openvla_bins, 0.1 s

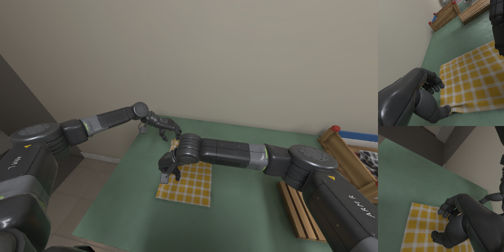R -69 201 563, 12 78 61, -83 -25 49, 38, tips 15 20 124, 21 74 125, 4 74 125, -13 74 122, -28 76 110. L -90 65 722, 12 72 68, -98 21 -4, 40, tips 15 -20 124, 21 -74 125, 4 -74 125, -13 -75 121, -28 -77 109. Base. Head 12 42. Camera 631, 0 -74 -67

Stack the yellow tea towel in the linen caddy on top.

139 125 129 130 133 135 111 128 127 128 128 128 128 128 128 128 128 129 128 128 129 128 128 130 124 128 119 123 118 128 129 128 128 128 128 128 127 128 128 127 128 128 127 128 128 128 128 128 128
